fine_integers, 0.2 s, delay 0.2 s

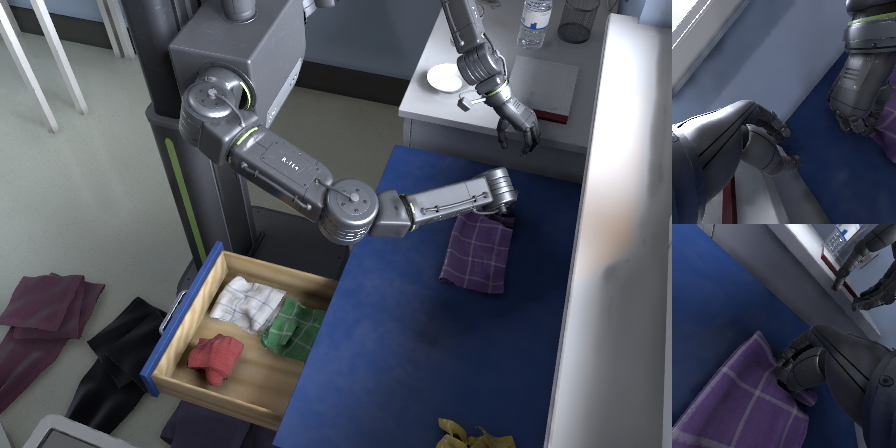R 590 -8 122, 0 1 -100, 11 99 1, 0, tips 14 37 102, 18 49 105, 3 47 104, -11 44 102, -23 45 92. L 609 100 221, 10 -2 -99, -96 26 -10, 29, tips 13 -18 105, 18 -60 105, 3 -60 105, -11 -60 102, -23 -62 92. Base. Camera 606 -992 1217, -23 60 -77, 95 32 -3
58991,-823,12177,1670,31346,148,0,1409,3748,10151,1752,4916,10509,338,4725,10409,-1072,4359,10224,-2337,4536,9181,60938,9971,22130,-18745,24363,-1241,2918,1294,-1831,10452,1759,-6012,10542,340,-6007,10495,-1052,-6026,10233,-2319,-6239,9153,0,0,0

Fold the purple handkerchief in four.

59033,-1714,14170,1530,31325,568,0,1516,4906,9647,1721,3874,10154,361,4381,10232,-1070,4404,10217,-2328,4523,9181,60984,9970,22097,-18748,24365,-1234,2953,1252,-1778,10464,1762,-6006,10544,296,-6063,10576,-1049,-6032,10230,-2312,-6245,9150,-17,-7,-2
